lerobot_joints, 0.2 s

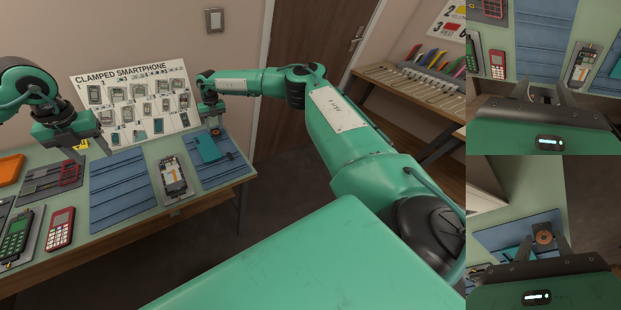R joints 91 26 -108 58 -75 84 -144, 731 -234 31, -15 0 -99, -10 -99 2, 48. L joints 95 40 -84 103 -85 98 -116, 575 169 193, 0 0 -100, 0 -100 0, 58. Torso joints 582. Base. Camera 127 -34 551, 59 -29 -75, -44 -90 0
{"right_j1.pos": 91.4, "right_j2.pos": 25.5, "right_j3.pos": -107.6, "right_j4.pos": 58.4, "right_j5.pos": -75.5, "right_j6.pos": 83.6, "right_j7.pos": -143.5, "right_grip.pos": 44, "left_j1.pos": 95.0, "left_j2.pos": 39.6, "left_j3.pos": -84.2, "left_j4.pos": 102.9, "left_j5.pos": -84.5, "left_j6.pos": 97.6, "left_j7.pos": -116.3, "left_grip.pos": 53, "t1.pos": 581.9, "forward.pos": 0.0, "left.pos": 0.0, "turn_left.pos": 0.0}

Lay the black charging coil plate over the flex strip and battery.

{"right_j1.pos": 90.9, "right_j2.pos": 25.6, "right_j3.pos": -107.6, "right_j4.pos": 58.3, "right_j5.pos": -75.7, "right_j6.pos": 83.1, "right_j7.pos": -143.6, "right_grip.pos": 44, "left_j1.pos": 95.0, "left_j2.pos": 39.5, "left_j3.pos": -84.2, "left_j4.pos": 102.9, "left_j5.pos": -84.6, "left_j6.pos": 97.6, "left_j7.pos": -116.3, "left_grip.pos": 53, "t1.pos": 581.9, "forward.pos": 0.0, "left.pos": 0.0, "turn_left.pos": 0.0}
